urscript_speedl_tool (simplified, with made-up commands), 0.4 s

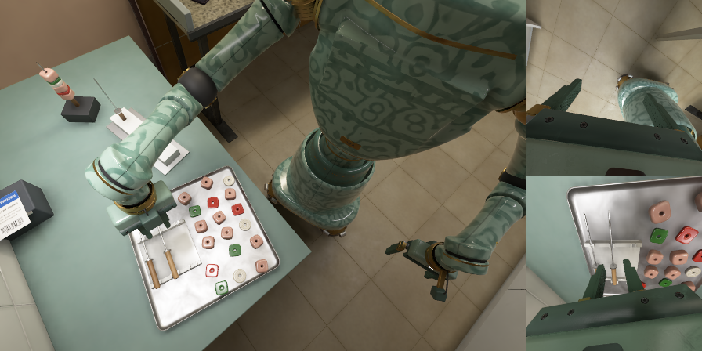R -215 573 121, -2 98 -21, 79 15 60, 32. L 458 740 62, 0 100 0, -84 0 54, 110. Base. Camera 1413, 4 91 41, 100 -5 0

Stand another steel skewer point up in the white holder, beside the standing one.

right: speedl(in_tool([-0.116, -0.040, 0.058, -0.21, -0.36, 0.44]), a=5)
right: rq_move(181)
left: speedl(in_tool([0.000, 0.000, 0.000, 0.00, 0.00, 0.00]), a=5)
left: rq_move(0)
set_base([0.000, 0.000, 0.000])
